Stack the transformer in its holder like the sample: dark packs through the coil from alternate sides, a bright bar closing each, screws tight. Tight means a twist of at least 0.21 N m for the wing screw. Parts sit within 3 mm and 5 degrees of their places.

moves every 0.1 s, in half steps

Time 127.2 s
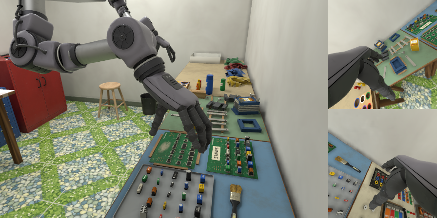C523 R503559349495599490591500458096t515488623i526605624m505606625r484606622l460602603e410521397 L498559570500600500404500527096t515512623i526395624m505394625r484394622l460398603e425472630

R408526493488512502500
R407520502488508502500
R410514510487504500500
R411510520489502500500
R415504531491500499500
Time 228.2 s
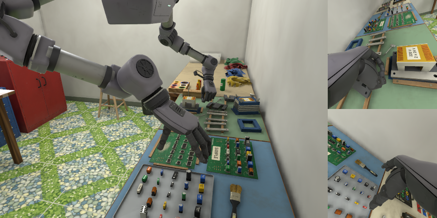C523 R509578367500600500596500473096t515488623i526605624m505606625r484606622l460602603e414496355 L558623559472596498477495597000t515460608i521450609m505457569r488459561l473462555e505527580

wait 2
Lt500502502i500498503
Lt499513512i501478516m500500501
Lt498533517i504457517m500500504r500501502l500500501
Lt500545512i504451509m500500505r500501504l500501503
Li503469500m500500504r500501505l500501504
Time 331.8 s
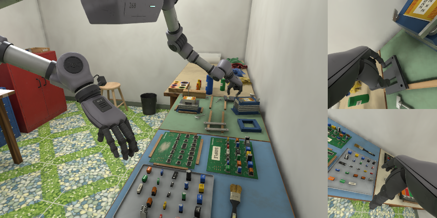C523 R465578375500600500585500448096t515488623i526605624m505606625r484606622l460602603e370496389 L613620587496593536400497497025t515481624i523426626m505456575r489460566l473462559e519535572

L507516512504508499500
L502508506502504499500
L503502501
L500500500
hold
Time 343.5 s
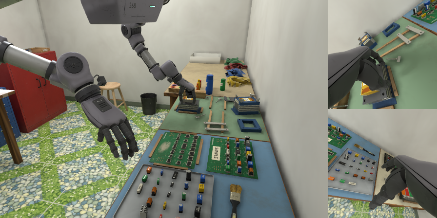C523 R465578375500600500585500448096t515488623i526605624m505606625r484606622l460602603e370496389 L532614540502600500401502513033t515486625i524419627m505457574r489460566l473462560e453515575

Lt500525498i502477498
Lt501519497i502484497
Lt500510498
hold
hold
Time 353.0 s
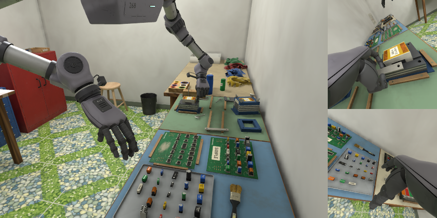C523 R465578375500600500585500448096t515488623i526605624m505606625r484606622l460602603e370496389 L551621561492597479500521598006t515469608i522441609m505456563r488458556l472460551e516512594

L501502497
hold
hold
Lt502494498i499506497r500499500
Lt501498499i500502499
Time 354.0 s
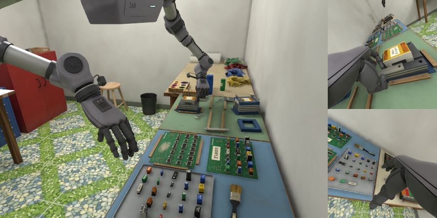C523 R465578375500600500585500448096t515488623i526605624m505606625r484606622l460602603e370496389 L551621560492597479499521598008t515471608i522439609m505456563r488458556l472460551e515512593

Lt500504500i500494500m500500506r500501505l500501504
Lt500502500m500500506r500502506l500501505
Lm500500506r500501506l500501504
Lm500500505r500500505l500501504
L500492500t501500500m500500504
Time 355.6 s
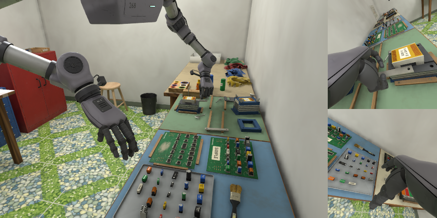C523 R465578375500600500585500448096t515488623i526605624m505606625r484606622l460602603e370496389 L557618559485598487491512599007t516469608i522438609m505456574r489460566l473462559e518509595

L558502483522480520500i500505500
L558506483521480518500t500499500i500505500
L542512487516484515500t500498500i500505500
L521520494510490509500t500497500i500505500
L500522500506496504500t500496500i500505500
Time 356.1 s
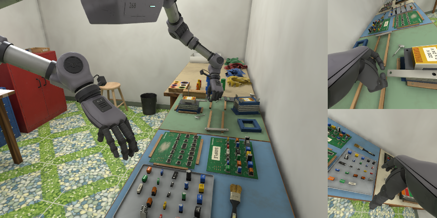C523 R465578375500600500585500448096t515488623i526605624m505606625r484606622l460602603e370496389 L568622556473596498477495597001t516467608i522446610m505456574r489460566l473462559e520518588

L481516505t500496500i500505500
L467508510t500496500i500504500
L462502512t500496500
L462500512t500496500
L463500509t500496500
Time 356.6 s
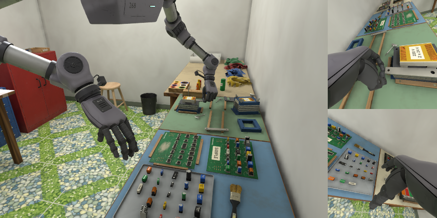C523 R465578375500600500585500448096t515488623i526605624m505606625r484606622l460602603e370496389 L559623559473596499477494597000t515461608i521450610m505456574r489460566l473462559e517516591

L470500507t500496500
L480500503t500499500i500502499
L492500501t501498499i500503498m500500498r500500498l500500499
Lm500500497r500500497l500500498
Li500503498m500500497r500500497l500500497
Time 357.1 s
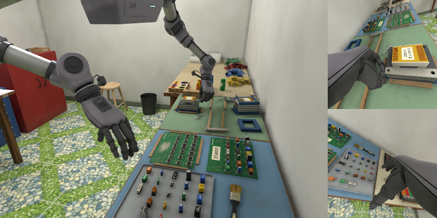C523 R465578375500600500585500448096t515488623i526605624m505606625r484606622l460602603e370496389 L555623559473596499477495597000t515460609i521450610m505456572r489460564l473462558e515514592

Lm500500497r500500497
Lm500500497r500499498l500499498
Lr500499498
L498500501
hold
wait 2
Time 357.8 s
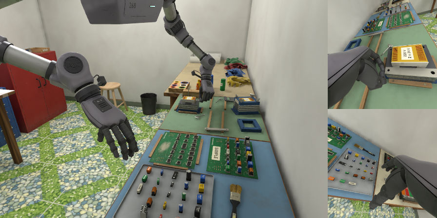C523 R465578375500600500585500448096t515488623i526605624m505606625r484606622l460602603e370496389 L555623559473596499477495597000t515460609i521450610m505456568r488459561l473461555e515514593

L510490498
L518478496
L516474496
L508478499
L502486499
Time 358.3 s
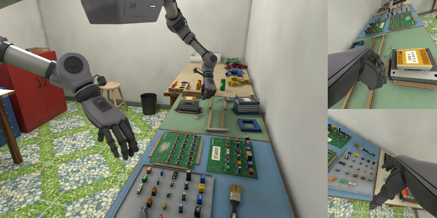C523 R465578375500600500585500448096t515488623i526605624m505606625r484606622l460602603e370496389 L558618559473596499477495597000t516460609i521450610m505456568r488459561l473461555e518509595

Lt500499499
hold
Li500502499
hold
Lt500502502i500497503
Lt499515512i501478515m500500502r500500501
Lt496536516i503457517m500500504r500501502l500501501
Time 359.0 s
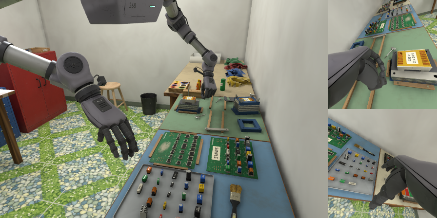C523 R465578375500600500585500448096t515488623i526605624m505606625r484606622l460602603e370496389 L558618559473596499477495597000t515464612i521445615m505456569r488459561l473461555e519508595

Lt500546512i504452510m500500505r500501504l500501503
Lt502533505i503469501m500500504r500501504l500501504
Lt503518499r500500503
Lt501507498i500495498
hold
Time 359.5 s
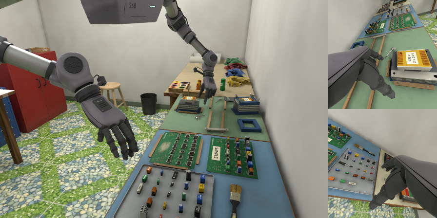C523 R465578375500600500585500448096t515488623i526605624m505606625r484606622l460602603e370496389 L558618559473596499477495597067t515509624i526398625m505456574r489460566l473462559e519508595

hold
hold
hold
hold
L510494505500494500500t500492502i500501500
L522488509501486497500t500489502i500504500
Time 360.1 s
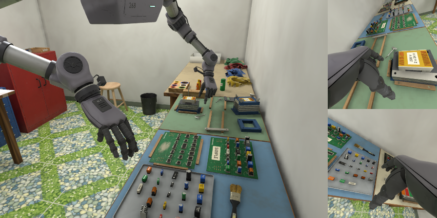C523 R465578375500600500585500448096t515488623i526605624m505606625r484606622l460602603e370496389 L559617559473596498475495597067t515511623i525400626m505456574r489460566l473462559e519507595

L536490517502476495500t500486501i499507499
L544496520502470495500t500488500i500505499
L546500521504468494500t500491499
L543504518504470494500t500491500i500504499
L533508514502478495500t500491500i499507500
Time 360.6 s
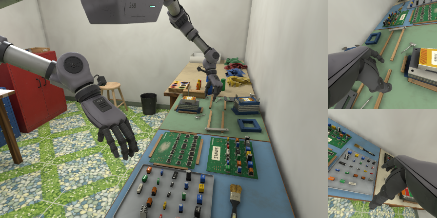C523 R465578375500600500585500448096t515488623i526605624m505606625r484606622l460602603e370496389 L571617564479598495449494586042t515491624i524411626m505456574r489460566l473462559e522504596

L521512510501486497500t500489500i499510500
L510508505i499511500
Lt500499500i499510500
Lt500499500i500504500
L499500498500498500500i500504500
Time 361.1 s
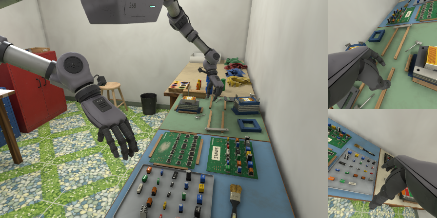C523 R465578375500600500585500448096t515488623i526605624m505606625r484606622l460602603e370496389 L573618565480598494446494584028t515483624i523424626m505456574r489460566l473462559e522506595

Lt500498500
L500500500i500506499
Li500501500
Lt500499500
Li500498500 B497500501
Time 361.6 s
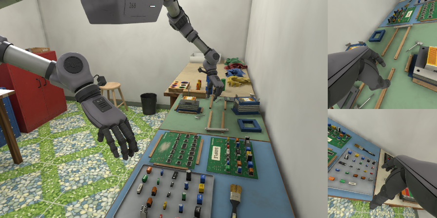C523 R465578375500600500585500448096t515488623i526605624m505606625r484606622l460602603e370496389 L573618565480598494445494583025t515482624i523427626m505456574r489460566l473462559e521506595

B489502503
B483504504
B486503503
hold
hold
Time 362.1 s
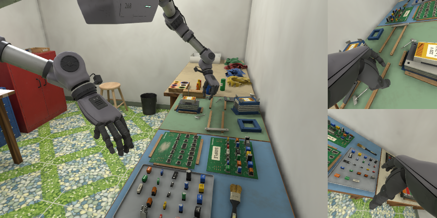C523 R462578379500600500586500449096t515488623i526605624m505606625r484606622l460602603e366496392 L568618570480598494444494583025t515481624i523426626m505456574r489460566l473462559e516506600

hold
hold
hold
hold
hold
hold
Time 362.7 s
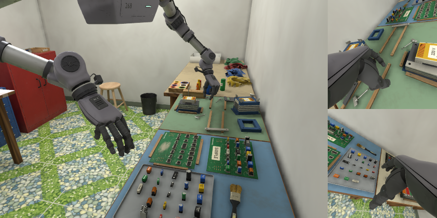C523 R462578378500600500586500449096t515488623i526605624m505606625r484606622l460602603e366496392 L568618570480598494444494583025t515481624i523426626m505456574r489460566l473462559e516506599

L510494505500494500500
L521488510501488497500
L533488515503482497500
L544494520505474496500
L556496524506464493500
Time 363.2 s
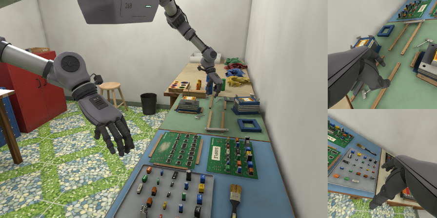C523 R462578378500600500586500449096t515488623i526605624m505606625r484606622l460602603e366496392 L577616573484598493431493572025t515481624i523426626m505456574r489460566l473462559e518504600

L563498528506456493500
L571500531509450495500
L576502532511446494500
L577504531511446494500
L580506533512446493500
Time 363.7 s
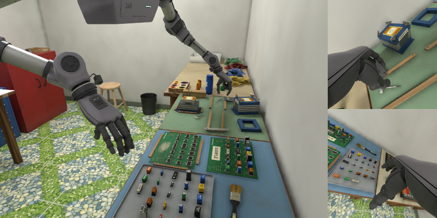C523 R462578378500600500586500449096t515488623i526605624m505606625r484606622l460602603e366496392 L597616582491599495405493531025t515481624i523426626m505456574r489460566l473462559e516513596

L573510531511450496500
L565512527509456497500
L555516522509466497500
L545518520508472499500
L528520513506482500500
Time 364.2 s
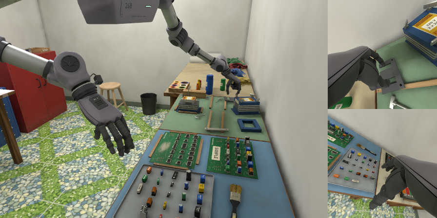C523 R462578378500600500586500449096t515488623i526605624m505606625r484606622l460602603e366496392 L613619588493600499400493497025t515481624i523426626m505456574r489460566l473462559e521528582

L515518507504492499500
L505514502502496499500
hold
hold
hold
L501514497502502499500
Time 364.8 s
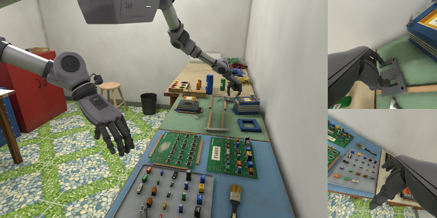C523 R462578378500600500586500449096t515488623i526605624m505606625r484606622l460602603e366496392 L614622589493600501400493494025t515481624i523426626m505456574r489460566l473462559e523531578

L502528495
L500530494
L499524498
L499514503
L501504502
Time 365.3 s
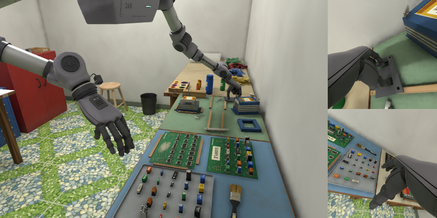C523 R462578378500600500586500449096t515488623i526605624m505606625r484606622l460602603e366496392 L614628588494600501400494495025t515481624i523426626m505456574r489460566l473462559e526534572

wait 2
Lt500498500i500501500
Lt500495500i500505500
Lt500495500
Lt500495500i500505500
Lt500499500i500501500
Lt500493498i499507498m500500499r500500499l500500499
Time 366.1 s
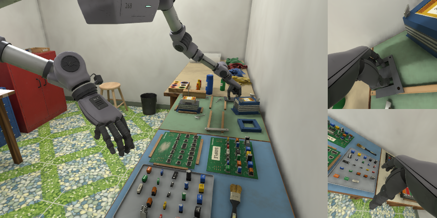C523 R462578378500600500586500449096t515488623i526605624m505606625r484606622l460602603e366496392 L614628588494600501400494495020t515478625i523430626m505456574r489460566l473462559e526534572

Lm500500498r500500498l500500498
Lt500492498i499508498m500500497
Lr500500498l500500498
Lm500500498
Lt501494499i500505499r500500498l500499499
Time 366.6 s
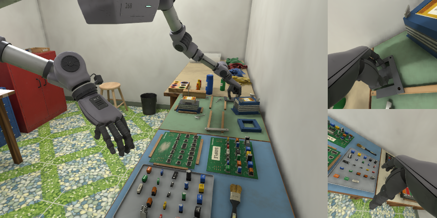C523 R462578378500600500586500449096t515488623i526605624m505606625r484606622l460602603e366496392 L614628588494600501400494495011t515472623i522435624m505456571r489460563l473462557e526534572

Lt501494499i499506499m500500498l500499499
Lt501494499i499507498r500499498l500499499
L497502499t501493499i499508498m500500498l500500499
Lt501492498i499509497l500500499
Lt501491498i499510497r500500499l500500499
Lt501490497i499511496m500500499l500500499
Lt502489497i499513496r500500499
Lt502488497m500500498r500499499l500499499
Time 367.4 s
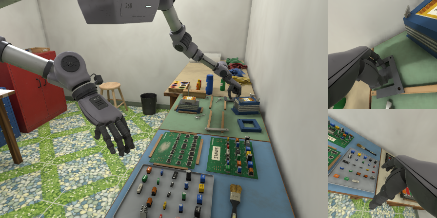C523 R462578378500600500586500449096t515488623i526605624m505606625r484606622l460602603e366496392 L614627588494600501400494495010t515471623i522435625m505456568r488459560l473462555e526534572

Lt502486496i499515495r500499499l500499499
hold
Lt502484495i499517494m500500499r500500499l500500499
hold
L497500499t502482494i498519493m500499499r500500498l500500499
hold
Lt503480493i499521491m500499498l500499499
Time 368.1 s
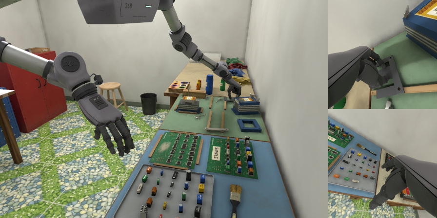C523 R462578378500600500586500449096t515488623i526605624m505606625r484606622l460602603e366496392 L614627588494600501400494495010t514470623i522435625m505455565r488458558l472461553e526534572

hold
Lt503478492i498523490r500499499l500499499
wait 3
L503502501
hold
hold
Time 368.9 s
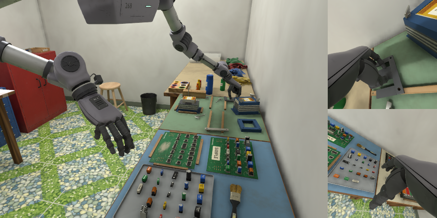C523 R462578378500600500586500449096t515488623i526605624m505606625r484606622l460602603e366496392 L614627588494600501400494495010t514470623i522435625m505455564r488457556l472460552e526534572

hold
hold
L498500501
hold
L500500500
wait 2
L500498500
hold
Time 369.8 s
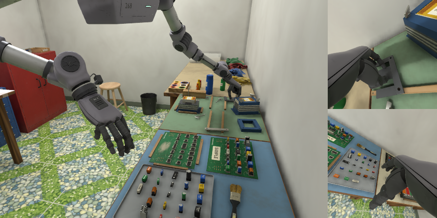C523 R462578378500600500586500449096t515488623i526605624m505606625r484606622l460602603e366496392 L614627588493600501400494495010t514470623i522435625m505455564r488457556l472460552e526534572

hold
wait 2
L500500500
L500504500
hold
hold
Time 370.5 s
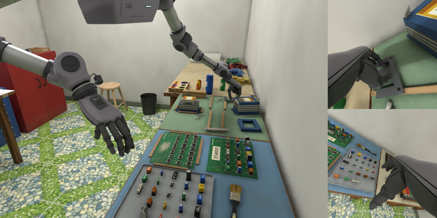C523 R462578378500600500586500449096t515488623i526605624m505606625r484606622l460602603e366496392 L614627588494600501400494495010t514470623i522435625m505455564r488457556l472460552e526534572

hold
L497498499
L497492499
L500482500
L501474502501502497500
L489470500499512498500
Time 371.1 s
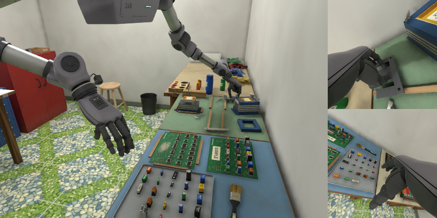C523 R462578378500600500586500449096t515488623i526605624m505606625r484606622l460602603e366496392 L614624588494600502400494496010t514470623i522436625m505455564r488457556l472460552e524533575

L475468494498526501500
L466470493500538500500
L459474492497548499500
L452478490498556501500
L450480491498562501500
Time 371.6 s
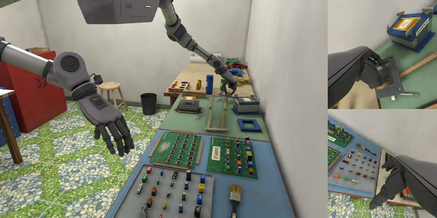C523 R462578378500600500586500449096t515488623i526605624m505606625r484606622l460602603e367496392 L604617586496600503406495533010t514470623i522436625m505455564r488457556l472460552e518520590

L452484490496562501500
L454484489496564499500
L453484487496566499500
L455486489496564499500
L455488489496562501500
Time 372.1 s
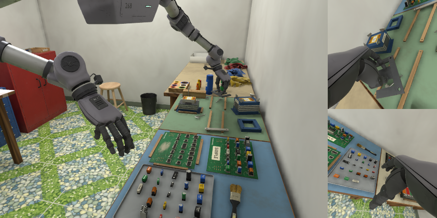C523 R462578378500600500586500449096t515488623i526605624m505606625r484606622l460602603e366496392 L591614583498600503441497581010t514470623i522436625m505455564r488457556l472460552e523507597

L455488489496562501500
L456488491498564501500
L454490491499566503500
L454490491499566503500
L456492491497562503500
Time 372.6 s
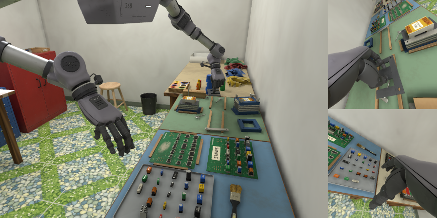C523 R462578378500600500586500449096t515488623i526605624m505606625r484606622l460602603e366496392 L578611581499600503497497600010t514470623i522436625m505455564r488457556l472460552e525506597

L456492491497562503500
L454492489497564503500
L454492489499564503500
L454494489499564503500
L456494491499564503500
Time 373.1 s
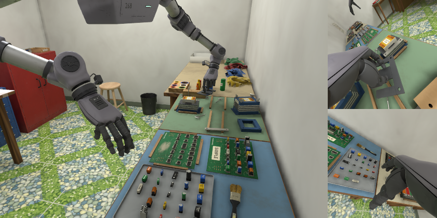C523 R462578378500600500586500449096t515488623i526605624m505606625r484606622l460602603e366496392 L566610578499600502553499585010t514470623i522436625m505455564r488457556l472460552e524507597

L454494489499564503500
L454496489501564502500
L452498490501564502500
L451498488501562504500
L451498488501560504500
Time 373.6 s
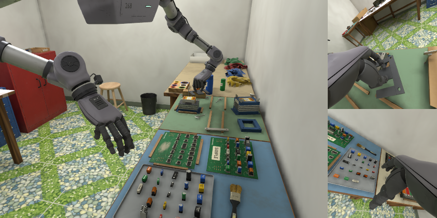C523 R462578378500600500586500449096t515488623i526605624m505606625r484606622l460602603e366496392 L553609576498600503592500539010t514470623i522436625m505455564r488457556l472460552e518510597

L454500489501558502500
L458504490501550502500
L463512492501540502500
L471518491501530502500
L483522489501516502500
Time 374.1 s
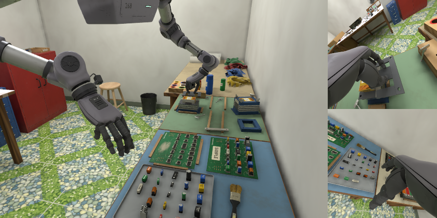C523 R462578378500600500586500449096t515488623i526605624m505606625r484606622l460602603e366496392 L542612573498600504600502496010t514470623i522436625m505455564r488457556l472460552e507519593

L493520486
L497512491500500500500
hold
hold
hold
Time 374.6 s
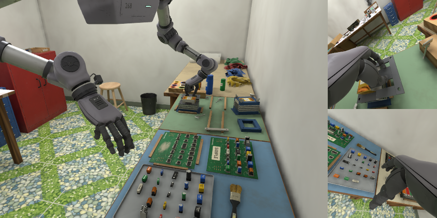C523 R462578378500600500586500449096t515488623i526605624m505606625r484606622l460602603e366496392 L541615572498600504600502494010t514470623i522436625m505455564r488457556l472460552e504525590

L501504496
L500506489
L498504484
L495500481
L494498477
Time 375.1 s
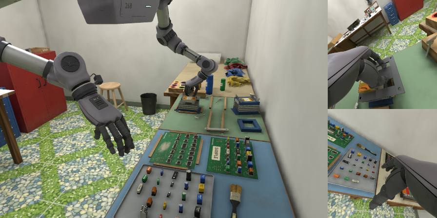C523 R462578378500600500586500449096t515488623i526605624m505606625r484606622l460602603e366496392 L540616569498600504600502494010t514470623i522436625m505455564r488457556l472460552e502527587

L494500472
L494500472
L494500477
L497500486
hold
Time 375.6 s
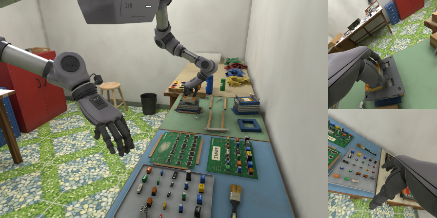C523 R462578378500600500586500449096t515488623i526605624m505606625r484606622l460602603e366496392 L539616563498600504600502494010t514470623i522435625m505455564r488457556l472460552e500531584

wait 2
L500502500t503481493i499520492
Lt502493498i500508497m500501504r500502504l500502503
Lt501507501i501495500m500500506r500501505l501503506
Lt501512501i501490501m500502508r500503507l500501506
Lt500514501i501488501m500501507r500501507l500501505
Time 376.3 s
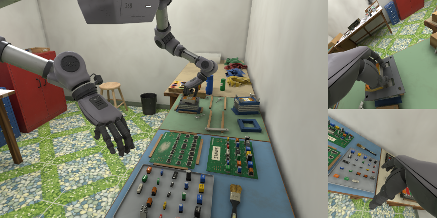C523 R462578378500600500586500449096t515488623i526605624m505606625r484606622l460602603e366496392 L539616563498600504600502494018t515476624i523429625m505457571r489460563l473462557e500531584

Lt500514502i501493501
Lt500506501
Lt500500501
L502496506500502500500t500497500
L505490519498504501500
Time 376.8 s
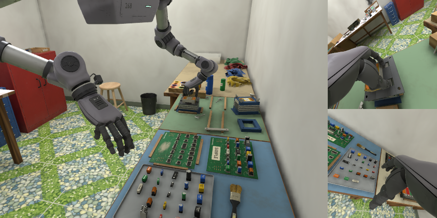C523 R462578378500600500586500449096t515488623i526605624m505606625r484606622l460602603e366496392 L539615563498600504600502493027t515483625i523425626m505457574r489460566l473462559e500531584

L510490539496506501500
L518494561496508499500
L518508560496508499500
L510524539496506501500
L502526512
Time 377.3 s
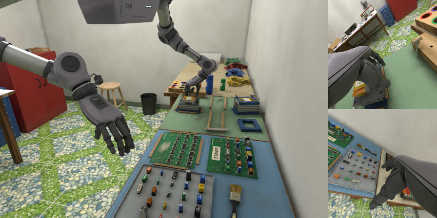C523 R462578378500600500586500449096t515488623i526605624m505606625r484606622l460602603e366496392 L542618575497600500599503487027t515482625i523425626m505457574r489460566l473462559e505525589

L499516498
L499506492
L496500482
L492500473
L490500467500502500500
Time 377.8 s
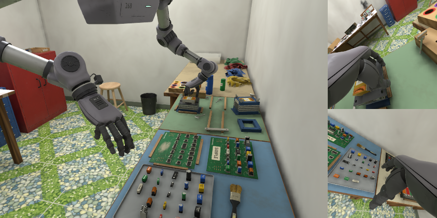C523 R462578378500600500586500449096t515488623i526605624m505606625r484606622l460602603e366496392 L541619571497600501599503487027t515482625i523425626m505457574r489460566l473462559e503529586

L491500469
L494500477
L497500486t499500499
hold
hold
hold
